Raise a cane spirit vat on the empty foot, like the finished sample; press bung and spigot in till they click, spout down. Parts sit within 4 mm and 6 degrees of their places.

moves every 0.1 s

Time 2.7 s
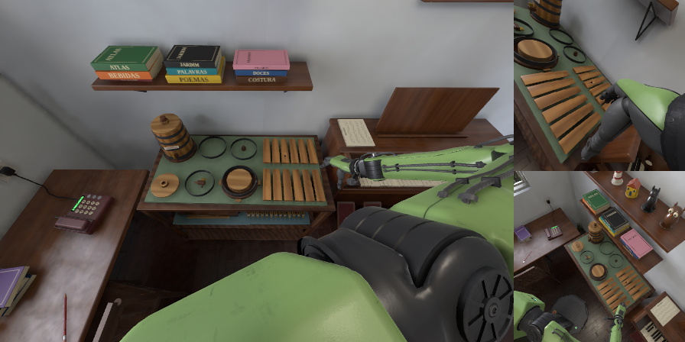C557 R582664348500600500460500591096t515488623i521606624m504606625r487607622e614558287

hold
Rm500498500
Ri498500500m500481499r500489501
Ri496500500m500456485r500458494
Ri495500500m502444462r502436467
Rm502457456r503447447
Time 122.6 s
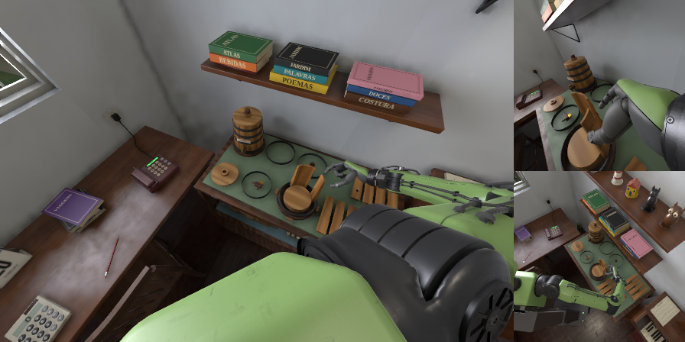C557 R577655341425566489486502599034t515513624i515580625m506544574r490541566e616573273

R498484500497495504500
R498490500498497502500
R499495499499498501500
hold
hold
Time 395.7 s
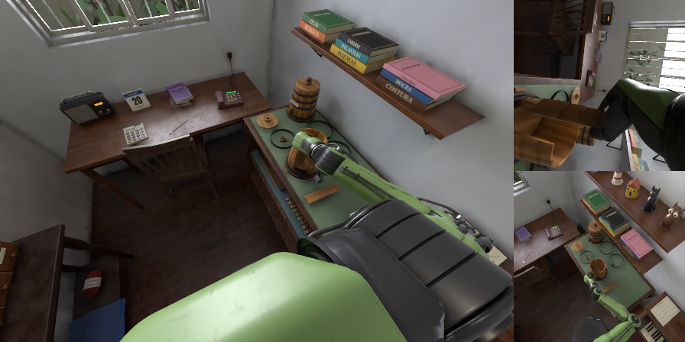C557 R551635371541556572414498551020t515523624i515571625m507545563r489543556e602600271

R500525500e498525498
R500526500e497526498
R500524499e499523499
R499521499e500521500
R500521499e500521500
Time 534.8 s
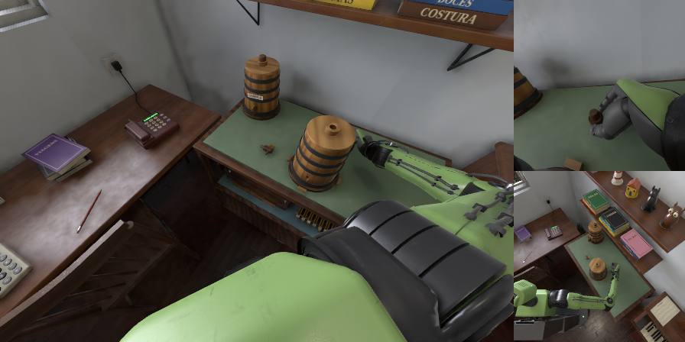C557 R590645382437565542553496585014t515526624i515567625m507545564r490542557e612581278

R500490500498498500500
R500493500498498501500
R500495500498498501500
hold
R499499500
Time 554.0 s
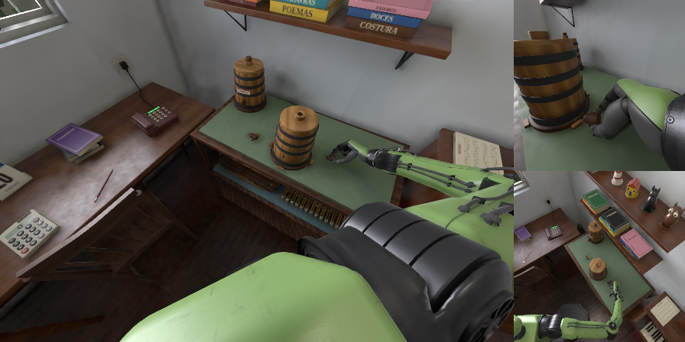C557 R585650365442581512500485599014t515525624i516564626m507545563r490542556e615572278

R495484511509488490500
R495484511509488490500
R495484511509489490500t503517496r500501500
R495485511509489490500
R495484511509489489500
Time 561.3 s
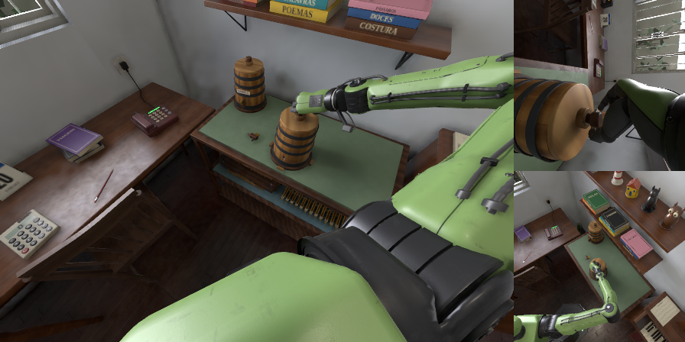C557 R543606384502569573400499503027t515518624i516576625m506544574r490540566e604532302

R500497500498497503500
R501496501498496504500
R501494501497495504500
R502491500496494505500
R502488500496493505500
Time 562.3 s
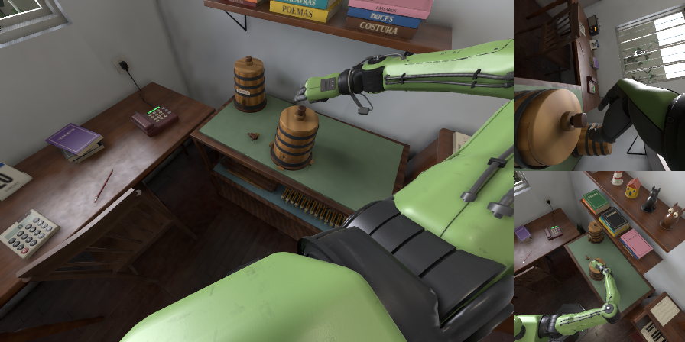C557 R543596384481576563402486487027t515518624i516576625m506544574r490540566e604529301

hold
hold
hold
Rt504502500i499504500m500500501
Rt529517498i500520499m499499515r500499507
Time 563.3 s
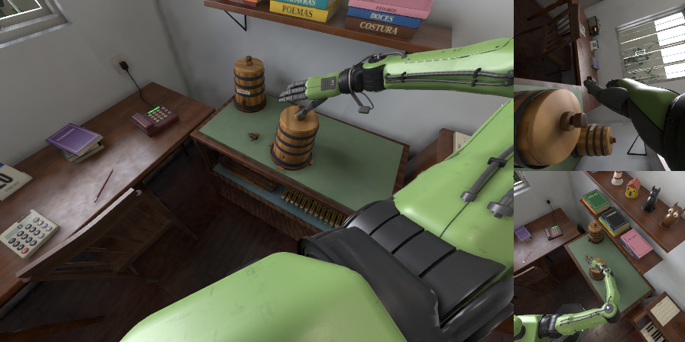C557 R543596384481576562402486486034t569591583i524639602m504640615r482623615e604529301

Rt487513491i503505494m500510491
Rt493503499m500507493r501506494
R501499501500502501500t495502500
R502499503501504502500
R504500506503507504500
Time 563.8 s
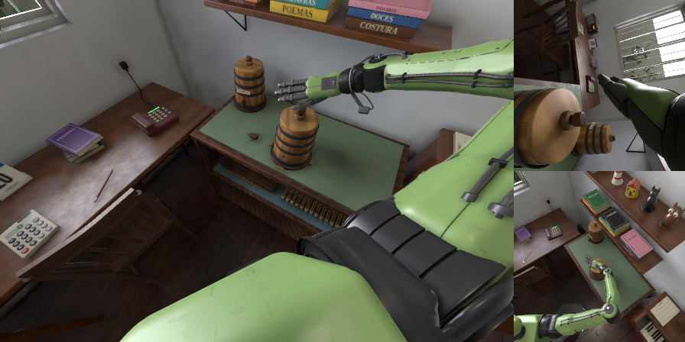C557 R543596385481575563402484489030t556604574i527643597m504653602r482645597e604530301

R507500509504511506500
R509500511504513507500
R509500512504514508500
R509501512504516510500
R509501511504516510500
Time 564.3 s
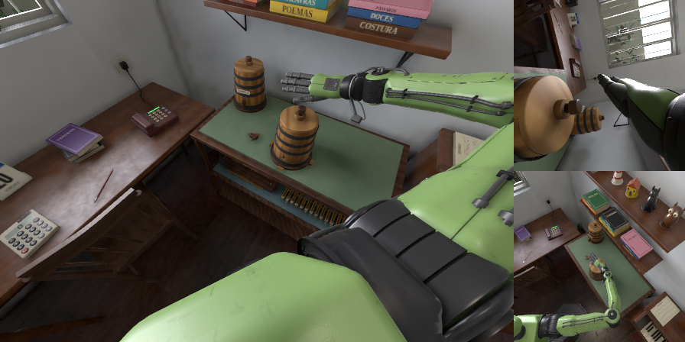C557 R548595391488568572405470512030t556604574i527643597m504653602r482645597e610542296

R508503509503516510500
R507504508502516510500
R507505507502516510500
R505506506501515510500
R504507504500515511500
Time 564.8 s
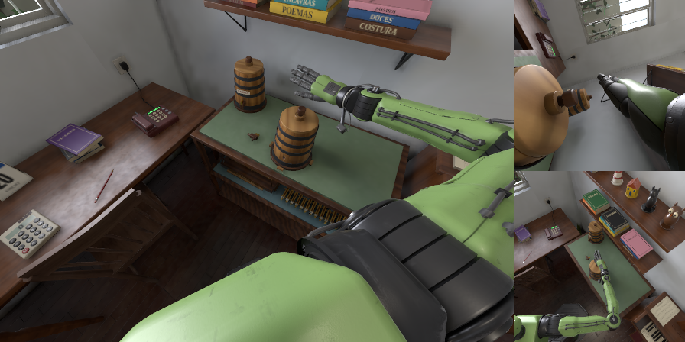C557 R553598395498564577421452538030t556604574i527643597m504653602r482645597e612561290

R502508503499515511500
R500509501499515511500
R498511500498515511500
R495511498497514511500
R493512497496514512500
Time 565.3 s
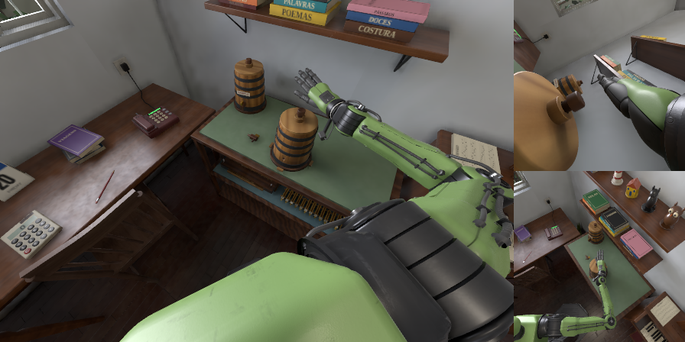C557 R553606396505568574446440559030t556604574i527643597m504653602r482645597e607583287

R492510496495514512500
R490511495495513512500
R488510495495513512500e479535501
R487509495494513512500
R487508496494512512500
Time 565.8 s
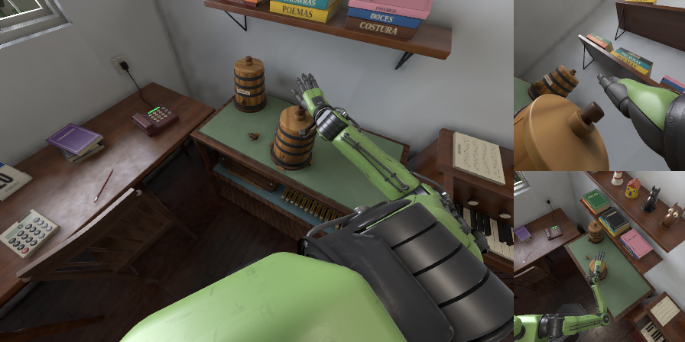C557 R548610393506577564479438576030t556604574i527643597m504653602r482645597e596600286

R487506498494510511500
R489504499495508509500
R490501500496506507500
R492500502497505506500
R494499502497504504500
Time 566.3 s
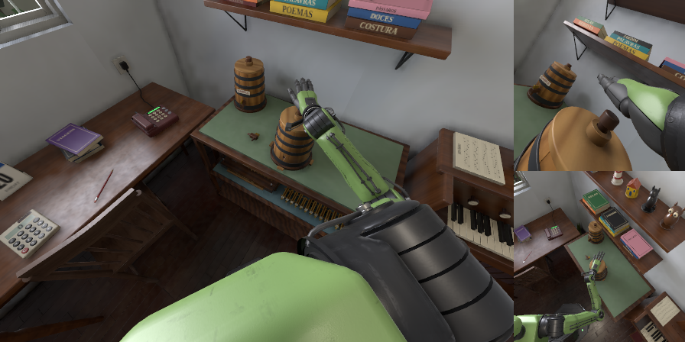C557 R541612392501583556500444583030t556604574i527643597m504653602r482645597e584610289

R497499501498503503500
hold
hold
hold
hold
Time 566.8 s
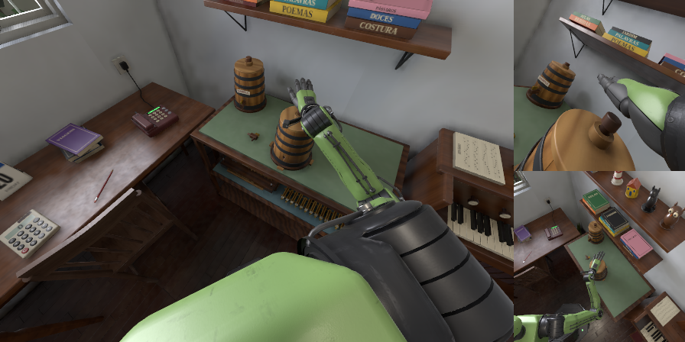C557 R541612392501584555504445584030t556604574i527643597m504653602r482645597e582611290

hold
R500500501
hold
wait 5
R499503499500499500500
R499506499500498500500
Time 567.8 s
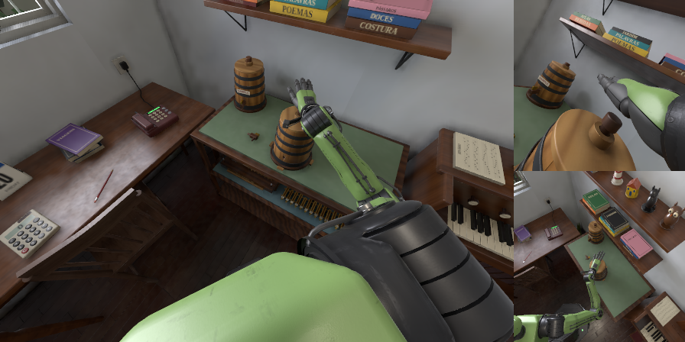C557 R541612393500584555504445584030t556604574i527643597m504653602r482645597e582611290

R499510499500497500500
R498512499500497500500
R498511499500497500500
R499509500
R500508500500498500500
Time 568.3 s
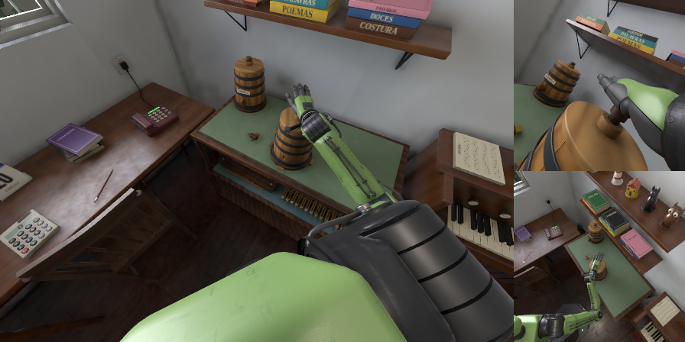C557 R540618392498583555500445583030t556604574i527643597m504653602r482645597e583612287

R500506500
R500504500
R499504500500499500500
R499504500
R500503500
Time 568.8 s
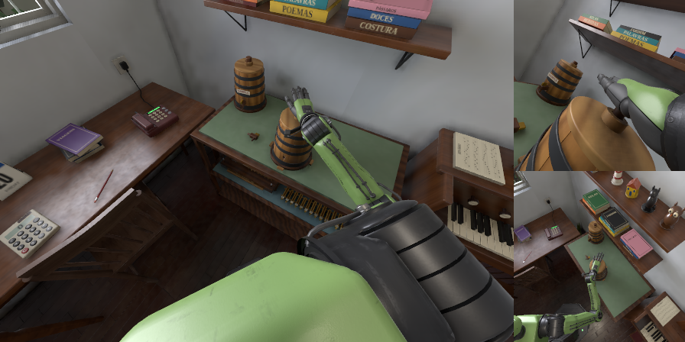C557 R540621392497583555498445583030t556604574i527643597m504653602r482645597e583613286

R500502500
R500502500
hold
R501501500
R501502500
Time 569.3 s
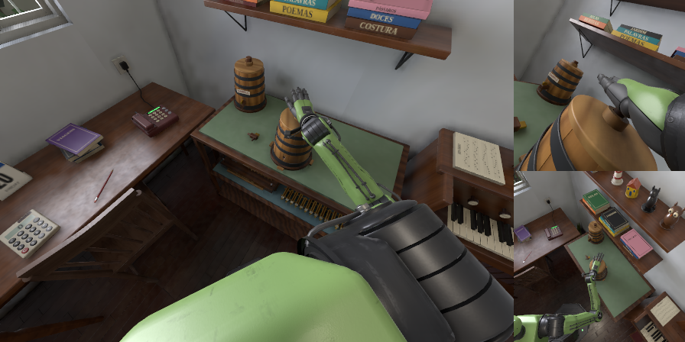C557 R540621392497583555498445583030t556604574i527643597m504653602r482645597e583613286

R501502500500499500500
R500503501
R500504501
R501505501
R501505501500499500500
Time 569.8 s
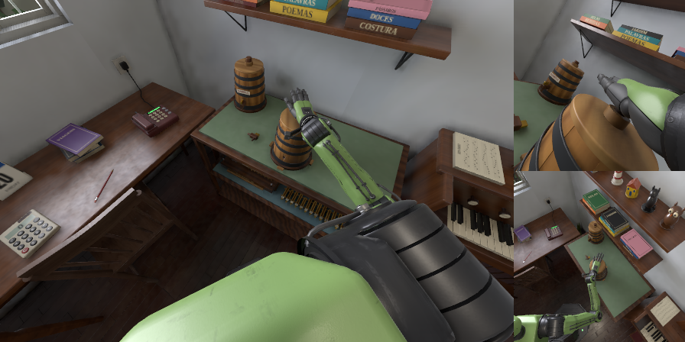C557 R540622392497583555497445583030t556604574i527643597m504653602r482645597e583613286

hold
R501503501
hold
hold
hold
R502504503
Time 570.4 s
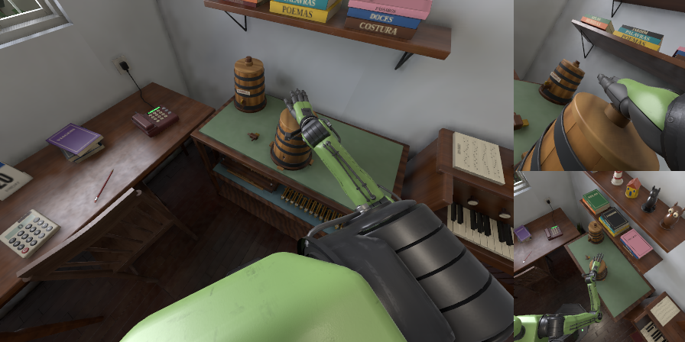C557 R540623392496583555496445583030t556604574i527643597m504653602r482645597e583613285

R502506503
R502507503
R503508503499500501500
R503508504
hold
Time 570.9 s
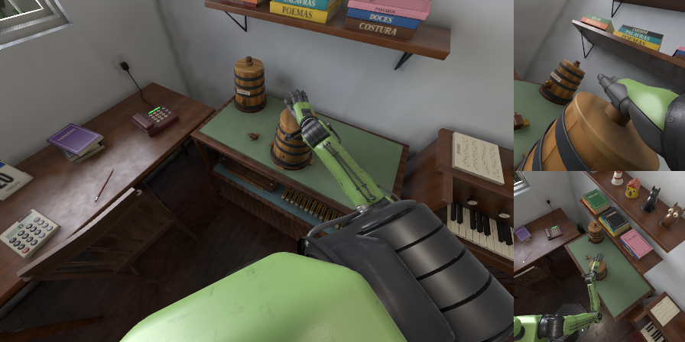C557 R540623392496583555496445583030t556604574i527643597m504653602r482645597e583613286

hold
hold
R504509506
R506511507
R507512508
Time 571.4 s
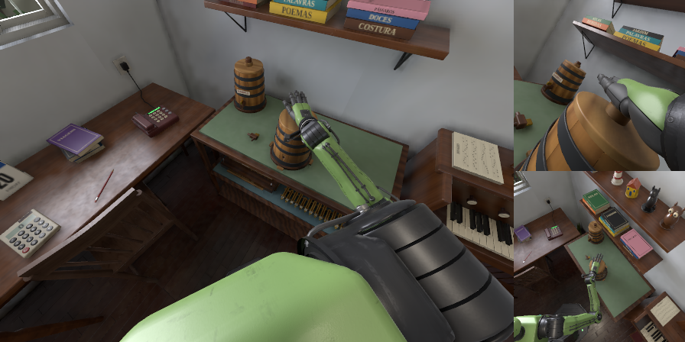C557 R538623391495583555496445583030t556604574i527643597m504653602r482645597e583614286

R509514511499501500500
hold
R500504505499500500500
R501504506
hold
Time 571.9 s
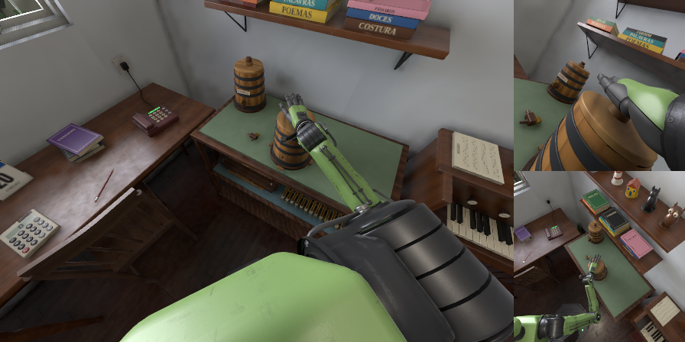C557 R535623388496585553495447585030t556604574i527643597m504653602r482645597e581616284

hold
Rr500500499
Rr500499500
hold
R508503511
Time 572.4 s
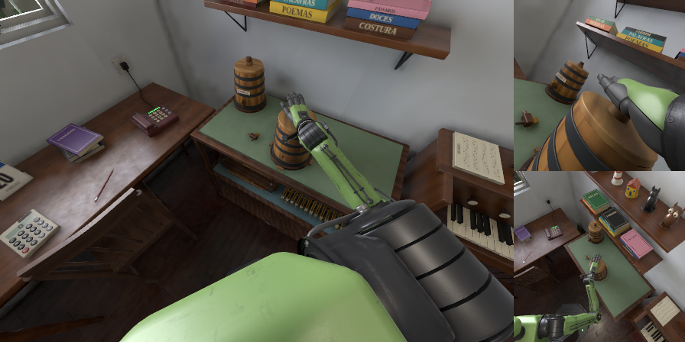C557 R536623389495584554495446584030t556604574i527643597m504653602r482644597e581615284

R509503511501501500500r500501500
R511502512500502500500
R513501515500503500500
R513499516501503501500
R512495515502502501500
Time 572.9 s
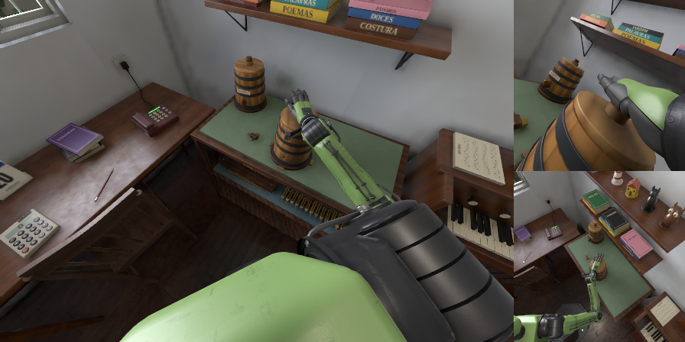C557 R541622393497584555498445584030t556604574i527643597m504653602r482645597e583613286

R509489512502502501500
R505484508502503501500
R502482503501503500500
R501484500500503500500
R500487499500503500500
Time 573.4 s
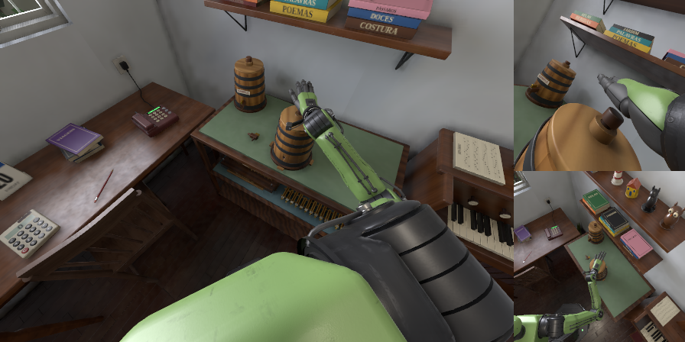C557 R543615395500583556503444583030t556604574i527643597m504653602r482645597e584610289

R499490499
R499494499500501500500
hold
hold
hold
R499503499500499500500
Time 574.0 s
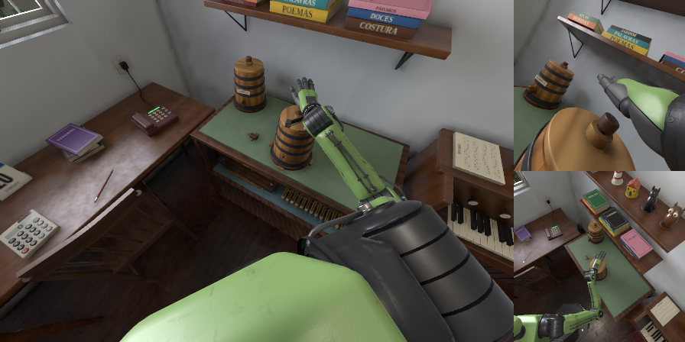C557 R543613395500583556504444583030t556604574i527643597m504653602r482645597e583610290

R498507496499498500500
R496511494499498500500
R496512493499497500500
R496512495500497499500
R497511497500497500500
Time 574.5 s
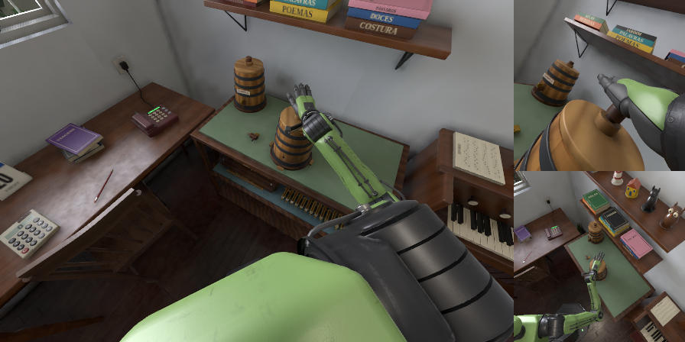C557 R541618392498583555500445583030t556604574i527643597m504653602r482645597e584611287

R499509499500498500500
R500507500
R500505500500499500500
R500505500
R500504500500499500500
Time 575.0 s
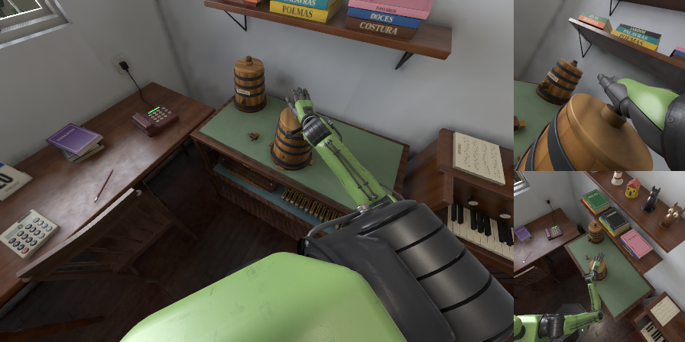C557 R541621392497583555498445583030t556604574i527643597m504653602r482645597e584612285

R499504500
R499503501
R499502501
R499502502
R498502503
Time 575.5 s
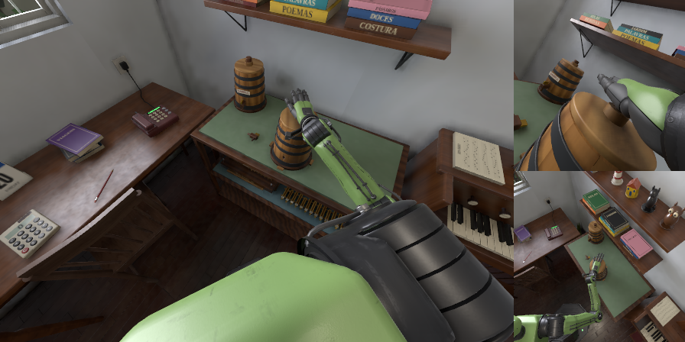C557 R540622393496583555497445583030t556604574i527643597m504653602r482645597e583613286

R499502502
hold
hold
R500504502
R500505502
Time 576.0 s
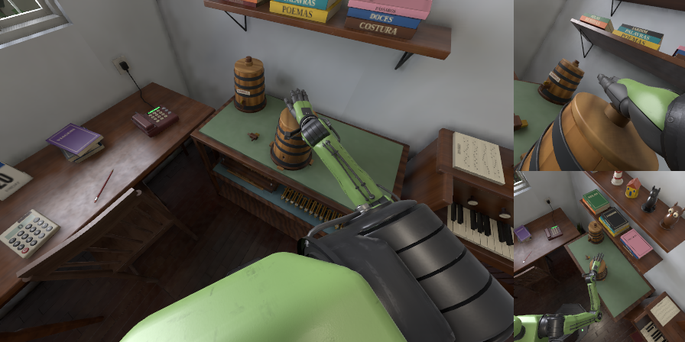C557 R540623393496583555497445583030t556604574i527643597m504653602r482645597e582613286

R501505502500500500500
R502506502
R502507503499500500500
hold
R502508504
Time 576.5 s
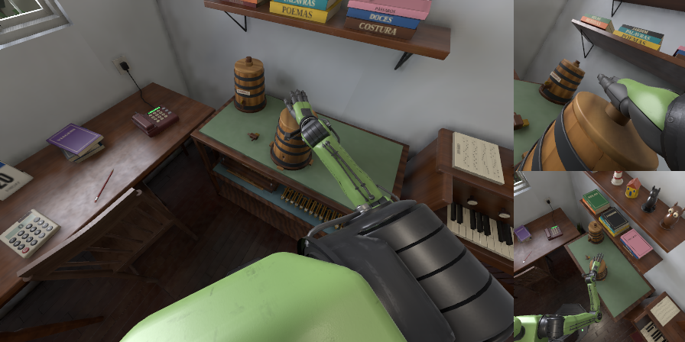C557 R539623393496583555497445583030t556604574i527643597m504653602r482645597e583613286

hold
R502508504
hold
hold
hold
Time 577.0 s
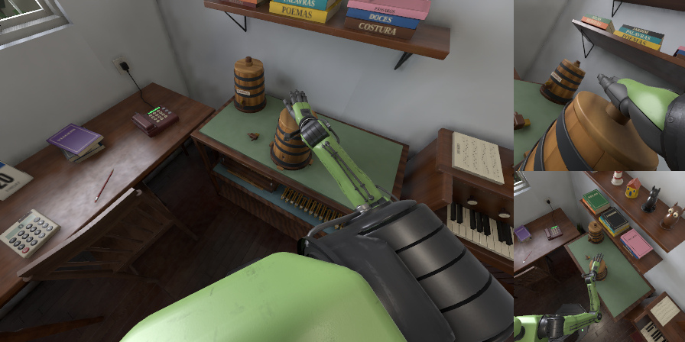C557 R539623392496583555496445583030t556604574i527643597m504653602r482645597e582614286

hold
hold
hold
hold
hold
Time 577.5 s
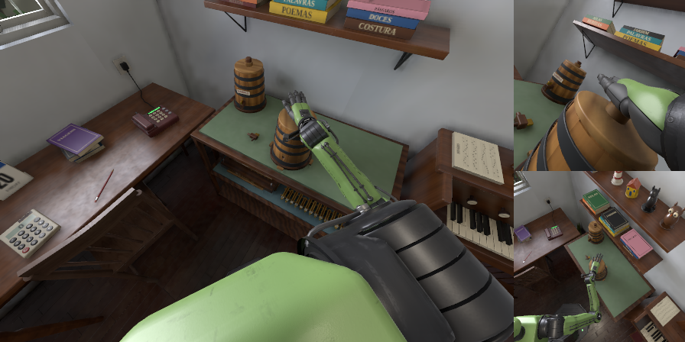C557 R538623391496584555496445584030t556604574i527643597m504653602r482645597e582614286

hold
hold
hold
hold
hold
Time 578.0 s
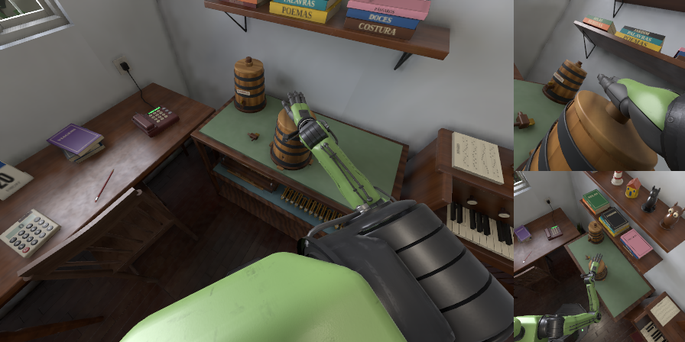C557 R537623391496584554496446584030t556604574i527643597m504653602r482645597e581615286

hold
R511508514
R512508515
R512508516
R512508516
R512508516
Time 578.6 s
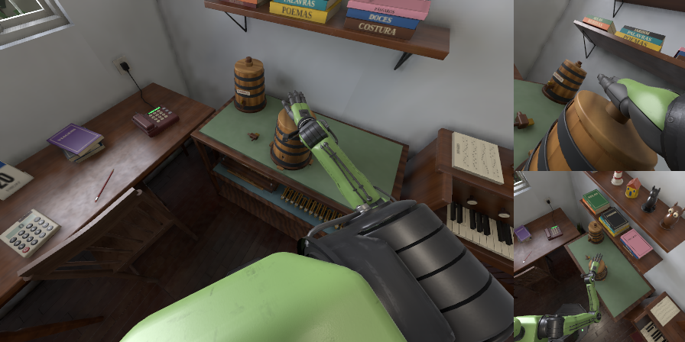C557 R537623392496584554496445584030t556604574i527643597m504653602r482645597e581615286

R513508515
hold
R511508514
hold
hold
R510507513
